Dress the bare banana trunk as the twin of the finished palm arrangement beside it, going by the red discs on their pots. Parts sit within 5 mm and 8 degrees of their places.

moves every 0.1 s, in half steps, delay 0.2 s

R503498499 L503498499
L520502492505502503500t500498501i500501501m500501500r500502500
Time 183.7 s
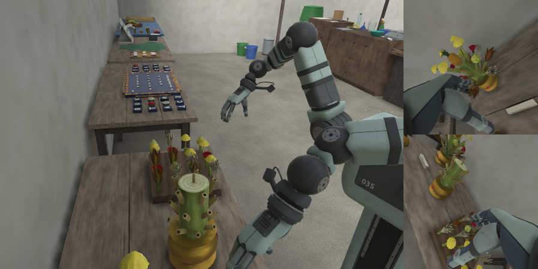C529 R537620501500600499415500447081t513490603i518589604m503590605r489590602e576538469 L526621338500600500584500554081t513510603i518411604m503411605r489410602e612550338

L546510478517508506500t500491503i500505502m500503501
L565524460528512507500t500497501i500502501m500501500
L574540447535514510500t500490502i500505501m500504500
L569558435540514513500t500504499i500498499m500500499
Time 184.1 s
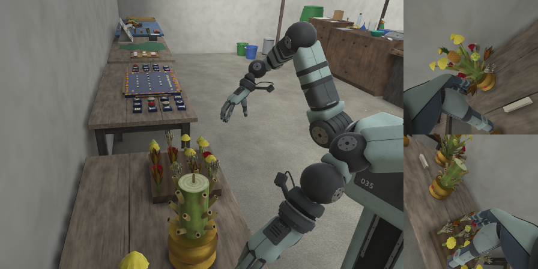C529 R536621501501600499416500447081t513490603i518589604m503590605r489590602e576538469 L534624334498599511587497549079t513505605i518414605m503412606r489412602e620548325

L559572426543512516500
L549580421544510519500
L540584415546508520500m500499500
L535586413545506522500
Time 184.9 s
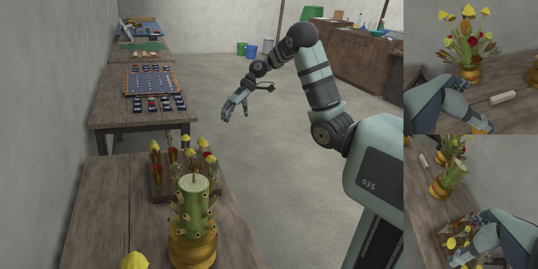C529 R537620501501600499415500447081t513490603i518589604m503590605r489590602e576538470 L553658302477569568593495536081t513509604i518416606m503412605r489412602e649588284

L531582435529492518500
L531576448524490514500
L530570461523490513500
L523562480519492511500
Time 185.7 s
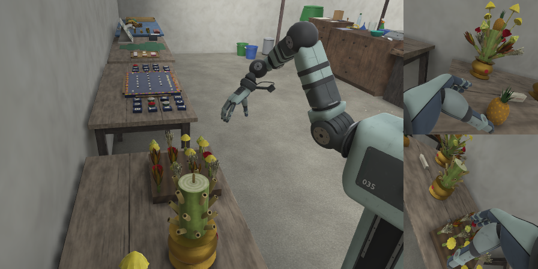C529 R537620501501600499416500447081t513490603i518589604m503590605r489590602e576538470 L562686286459537583590500544081t513509604i518416606m503412605r489412602e650626286

hold
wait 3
L502496501
hold
hold
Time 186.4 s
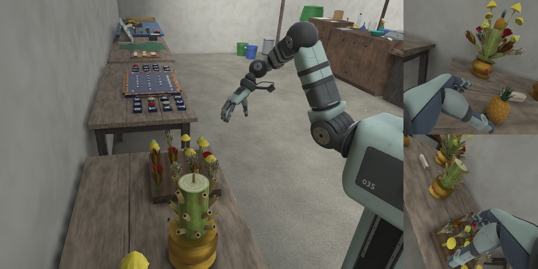C529 R537620501501600499415500447081t513490603i518589604m503590605r489590602e576538469 L562686286459537583590500544081t513509604i518416606m503412605r489412602e650626286

L500502504m500501500
L492516521i500497499r500502500
L483530541t500494502i500500501m500503501
L476534555500502500500t500499500i500498499m500502500r500501500
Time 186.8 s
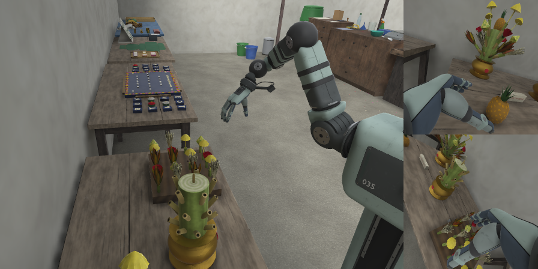C529 R537620501501600499415500447081t513490603i518589604m503590605r489590602e576538469 L562687287459538583590500544081t513509604i518416606m503412605r489412602e649627287

L472534560t500496501i500501500m500502500r500501500
L475530557t500501500i500498500m500500499
L478522551m500499500
L481518544m500499500
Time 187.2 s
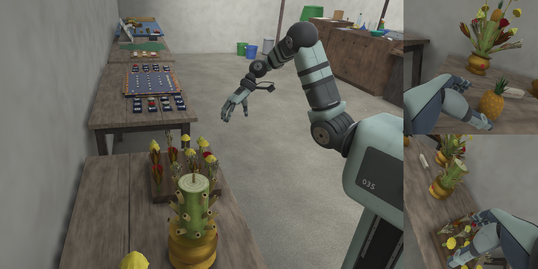C529 R537620501501600499415500447081t513490603i518589604m503590605r489590602e576538469 L556694298460538584590500543078t513506604i518416606m503415605r490414602e644631289

L484516539t500498500i500501500m500503500r500502500
L489512528m500501500r500504500
L492506521t500493502i500503501m500503501
L495502511t500499500i500501500m500502500r500501500
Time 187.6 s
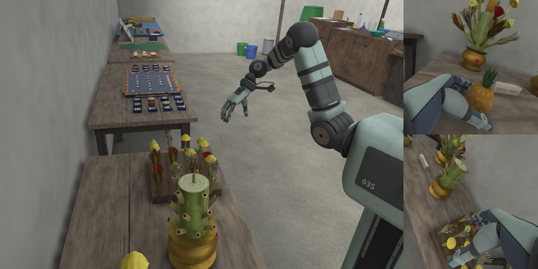C529 R537620501501600499415500447081t513490603i518589604m503590605r489590602e576538469 L552699307460538584590500543078t513506605i518415606m503415605r490415602e640634292

Lt500499500m500501500r500501500
Lt500492501i500505501m500503500
L503498499t500501499i500495499m500501500r500502500
Lt500499499i500497498m500505500r500505500
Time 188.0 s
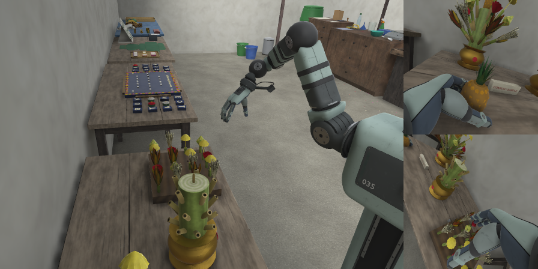C529 R537620501501600499415500447081t513490603i518589604m503590605r489590602e576538470 L551699309460538584590500543072t513503605i517419607m503417605r490418602e639634292

Lt500500499i500496498m500505500r500505500
Lt500497500i500499499m500505500r500505500
Lt500495500i500498499m500505500r500505500
Li500497498m500505500r500505500
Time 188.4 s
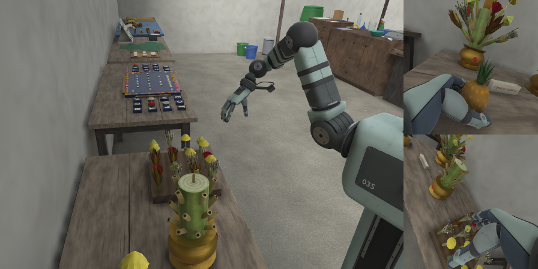C529 R537620501501600499415500447081t513490603i518589604m503590605r489590602e576538470 L551699309460538584590500543065t513500605i517421607m504423605r490423602e639634292

Lt500496500i500493498m500505500r500505500
Lt500496500i500492498m500505500r500505500
Lt500496500m500505500r500505500
Lt500496500m500505500r500505500
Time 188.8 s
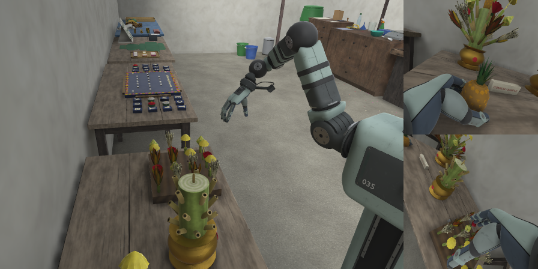C529 R537620501501600499415500447081t513490603i518589604m503590605r489590602e576538470 L551699309460538584590500543059t513495605i517420607m504428605r490428602e639634292

Lt500496500m500499500r500505500
Lt500497500i500501500m500501500r500495500
Lt500489499i500506501m500503499
Lt501481498i500511503m500506499
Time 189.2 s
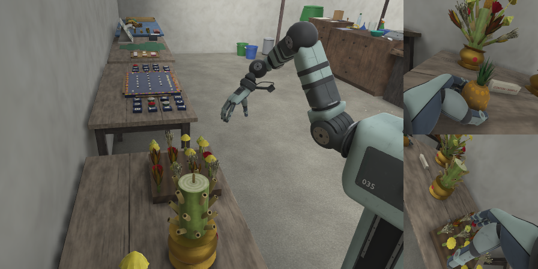C529 R537620501501600499415500447081t513490603i518589604m503590605r489590602e576538470 L551699309460538584590500543058t513493605i517413605m504430605r490433602e639634292

Lt501480497i500510502m500507499
Lt501482496i500509501m500511498r500503500
Li500510500m500513498
Lt500485497m500514498
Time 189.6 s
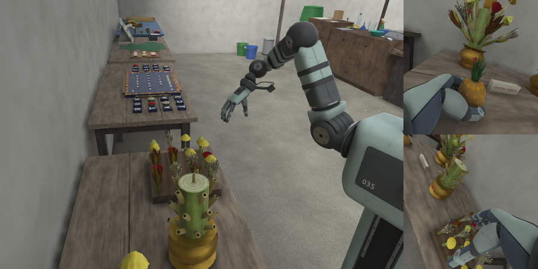C529 R537620501501600499415500447081t513490603i518589604m503590605r489590602e576538470 L551699309460538584590500543045t513484604i517422607m503431605r490427602e639634292

Lt500484496m500514497r500503500
L502494501t500482496i500504500r500503500e508500497
L502478501
L503460504
